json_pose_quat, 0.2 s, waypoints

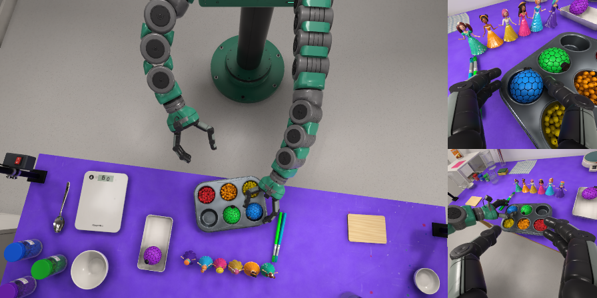R 841 -248 989, 72 41 -56, 35 -91 -21, 70, tips 0 -44 145, 12 43 147, -12 43 147. L 1024 -56 801, 72 -43 -54, -58 -81 -13, 69, tips 0 44 146, 12 -42 147, -12 -43 147. Camera 1014 -174 1777, -22 0 -97, 0 100 0
{"right": {"position": [0.841, -0.248, 0.989], "rotation": [0.177, -0.876, -0.114, -0.434], "gripper": 0.070, "thumb": [0.000, -0.044, 0.145], "index": [0.012, 0.043, 0.147], "middle": [-0.012, 0.043, 0.147]}, "left": {"position": [1.024, -0.056, 0.801], "rotation": [0.090, 0.825, -0.299, 0.470], "gripper": 0.069, "thumb": [0.000, 0.044, 0.146], "index": [0.012, -0.042, 0.147], "middle": [-0.012, -0.043, 0.147]}}

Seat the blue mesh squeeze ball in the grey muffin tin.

{"right": {"position": [0.841, -0.248, 0.990], "gripper": 0.069, "thumb": [0.000, -0.045, 0.145]}, "left": {"position": [1.018, -0.052, 0.816], "rotation": [0.090, 0.825, -0.299, 0.471]}}
